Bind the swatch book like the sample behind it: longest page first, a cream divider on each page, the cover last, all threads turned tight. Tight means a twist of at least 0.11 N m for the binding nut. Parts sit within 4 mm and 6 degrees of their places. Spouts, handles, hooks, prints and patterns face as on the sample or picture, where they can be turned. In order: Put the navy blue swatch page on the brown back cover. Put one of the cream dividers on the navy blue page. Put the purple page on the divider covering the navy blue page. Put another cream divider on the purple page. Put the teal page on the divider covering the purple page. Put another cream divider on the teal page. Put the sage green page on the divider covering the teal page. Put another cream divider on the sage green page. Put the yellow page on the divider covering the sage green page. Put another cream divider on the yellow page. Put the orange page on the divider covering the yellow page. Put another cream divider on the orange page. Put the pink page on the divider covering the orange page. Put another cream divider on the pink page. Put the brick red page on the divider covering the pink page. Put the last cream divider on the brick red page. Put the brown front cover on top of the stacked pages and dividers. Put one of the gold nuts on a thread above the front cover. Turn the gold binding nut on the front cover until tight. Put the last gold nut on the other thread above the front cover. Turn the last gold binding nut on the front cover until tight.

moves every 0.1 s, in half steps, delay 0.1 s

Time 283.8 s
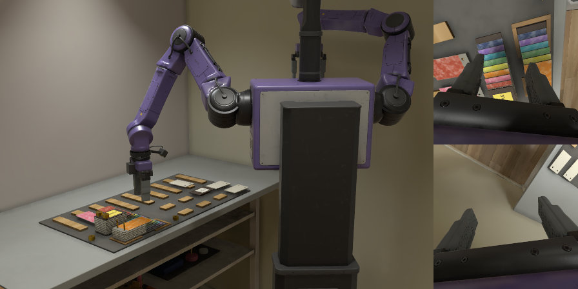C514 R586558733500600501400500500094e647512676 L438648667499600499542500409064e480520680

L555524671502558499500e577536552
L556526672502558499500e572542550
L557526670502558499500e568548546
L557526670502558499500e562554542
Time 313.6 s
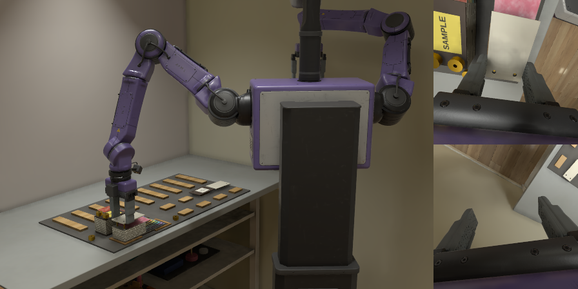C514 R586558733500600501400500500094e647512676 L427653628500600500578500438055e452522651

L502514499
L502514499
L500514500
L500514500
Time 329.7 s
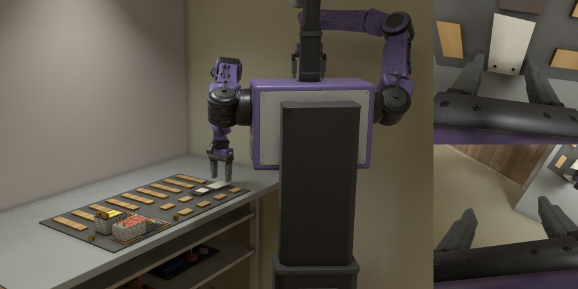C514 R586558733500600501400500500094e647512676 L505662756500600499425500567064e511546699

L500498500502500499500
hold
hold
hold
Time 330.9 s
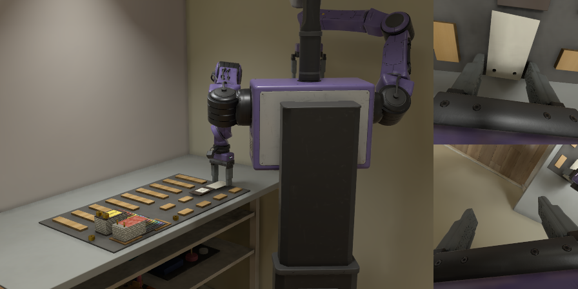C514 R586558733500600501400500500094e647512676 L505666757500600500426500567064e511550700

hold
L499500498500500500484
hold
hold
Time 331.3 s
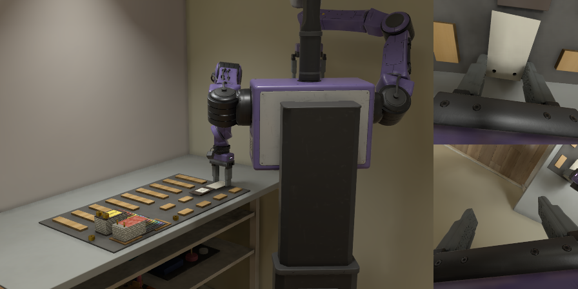C514 R586558733500600501400500500094e647512676 L505667757500600500426500567055e511550700

L500500500
L500500500500500500492
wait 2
L500490500
L499478498
L493462494500494500500
L484452485500486500500
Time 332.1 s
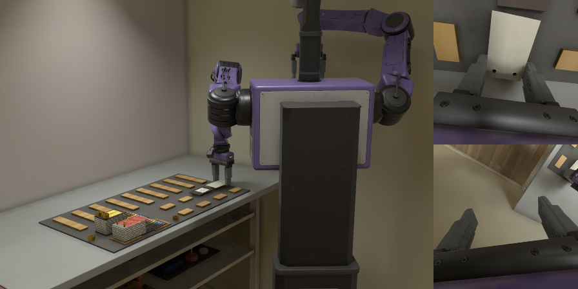C514 R586558733500600501400500500094e647512676 L505665757500600500426500567055e511549700

L466456465500472500500
L445466444500454500500
L421478420498434501500e481442478
L402482400497416499500e473440475
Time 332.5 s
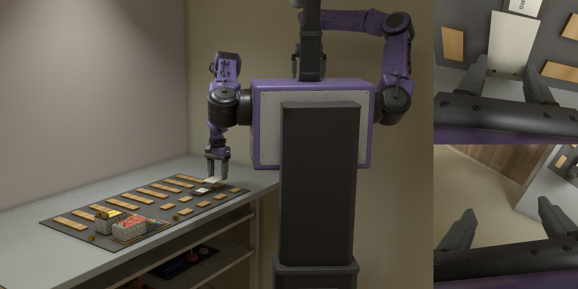C514 R586558733500600501400500500094e647512676 L500658751500600501416500554055e510541698

L388484384497406499500
L383484373500400500500
L384486369500396500500
L386486366498396501500
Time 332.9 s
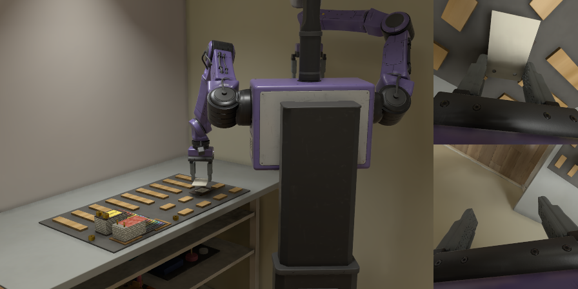C514 R586558733500600501400500500094e647512676 L485656737500600500401500514055e504532694

L390486364498396501500
L395486361498396501500
L401486359498396501500
L404486357498396501500
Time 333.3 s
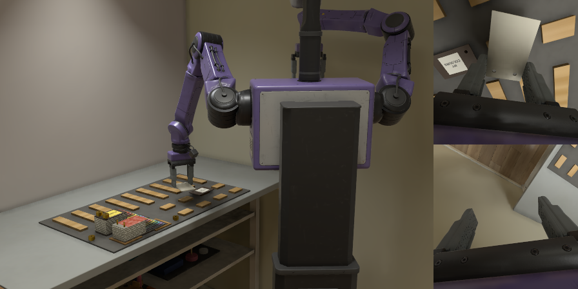C514 R586558733500600501400500500094e647512676 L466654713500600500412500452055e494524688

L410486354500396500500e431472451
L414486350500396500500
L420486348500396500500
L425486345498394501500
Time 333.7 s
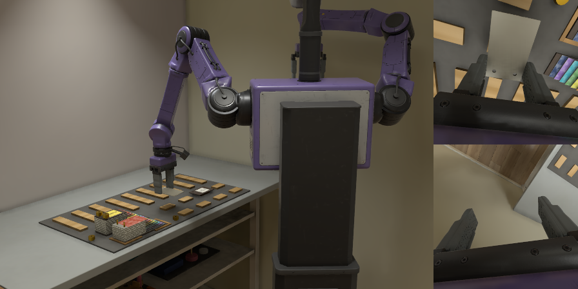C514 R586558733500600501400500500094e647512676 L451652690500600501452501413055e482519680

L431486343498394501500
L434486339498396501500
L437486337498396501500
L441486336498396501500
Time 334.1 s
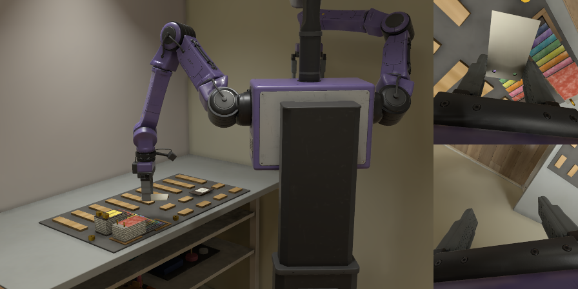C514 R586558733500600501400500500094e647512676 L440649666500600501507501400055e471516669

L443488337498398501500e450504444
L449490343500402500500e453512451
L455494362500416500500e455518461
L464500386498430501500e461520468
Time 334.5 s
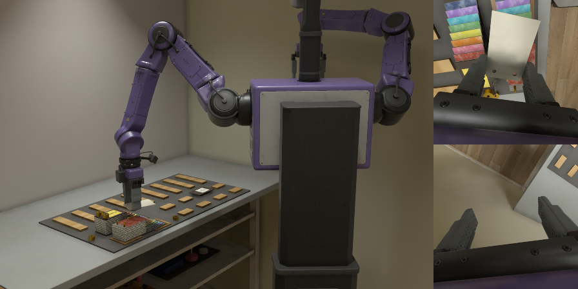C514 R586558733500600501400500500094e647512676 L432648644500600500553500415055e462516659

L474508421498452501500e466520474
L486514451498470501500
L493518475
L498518490
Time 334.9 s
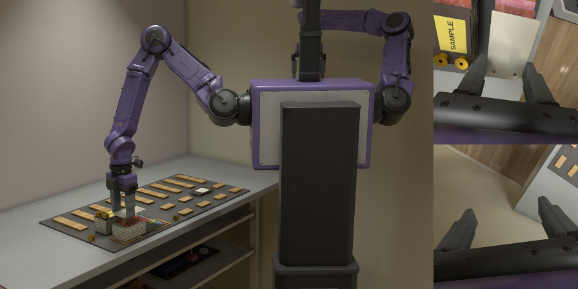C514 R586558733500600501400500500094e647512676 L427649628500600500577500437055e456519654

L498516496
L500512500
hold
hold
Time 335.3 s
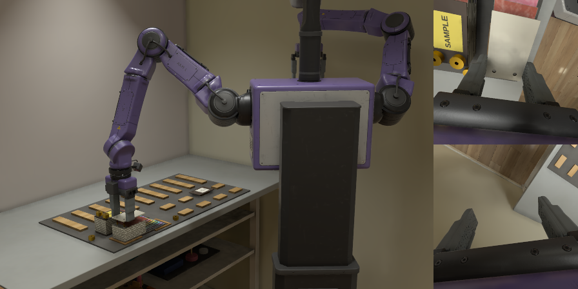C514 R586558733500600501400500500094e647512676 L427651628500600500578500438055e454521653

hold
L500500500
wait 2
L500502500
L500504500
L500506500
L500508500
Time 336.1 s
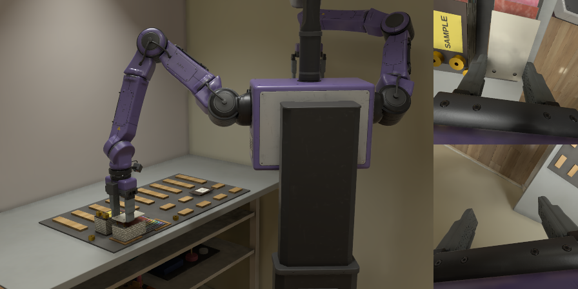C514 R586558733500600501400500500094e647512676 L427652628500600500578500438055e454521652

L500510500
L500512500
L500514500
L500514500
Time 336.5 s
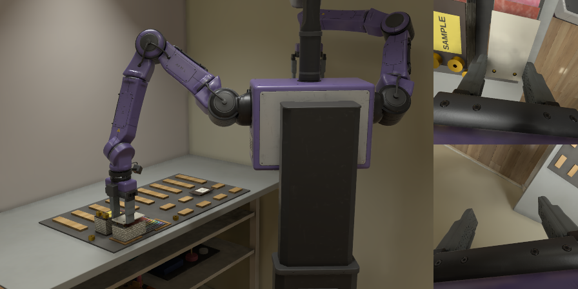C514 R586558733500600501400500500094e647512676 L427653628500600500578500438055e453522652

L500514500
L500514500
L500512500
hold
